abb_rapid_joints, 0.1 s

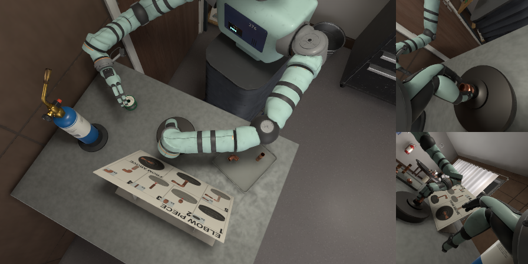R joints 45 47 -13 88 124 -71 -27, 575 -173 165, 22 53 -82, 33 75 57, 81, tips 13 -10 103, 18 89 104, 3 90 105. L joints 85 33 -70 62 148 -94 -54, 526 30 68, 0 0 -100, 54 84 0, 8, tips 16 -25 104, 14 -55 105, 6 -38 52. Torso joints 232. Base. Camera 689 314 979, -23 -22 -95, -68 74 -1
T_ROB_R: MoveAbsJ [45.5,46.6,-12.7,88.4,123.9,-71.4,-26.8], vmax, fine, tool0;
T_ROB_R: g_MoveTo 80.6;
T_ROB_R: Set_thumb [12.7,-10.4,103.3];
T_ROB_R: Set_index [17.8,89.1,104.2];
T_ROB_R: Set_middle [3.4,89.7,105.2];
T_ROB_L: MoveAbsJ [85.0,32.5,-70.3,62.1,148.4,-94.3,-53.6], vmax, fine, tool0;
T_ROB_L: g_MoveTo 8.3;
T_ROB_L: Set_thumb [15.6,-25.4,104.3];
T_ROB_L: Set_index [13.6,-54.8,104.9];
T_ROB_L: Set_middle [5.6,-37.9,52.3];
Set_torso [231.5];
Set_base [0.0,0.0,0.0];

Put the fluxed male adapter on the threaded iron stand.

T_ROB_R: Set_thumb [12.6,-10.3,103.3];
T_ROB_R: Set_index [17.8,89.0,104.3];
T_ROB_R: Set_middle [3.4,89.6,105.3];
T_ROB_L: MoveAbsJ [85.0,32.4,-70.3,62.0,148.4,-94.3,-53.6], vmax, fine, tool0;
T_ROB_L: g_MoveTo 12.0;
T_ROB_L: Set_thumb [16.2,-22.8,104.4];
T_ROB_L: Set_index [13.2,-57.9,104.9];
Set_base [0.0,-0.1,0.0];
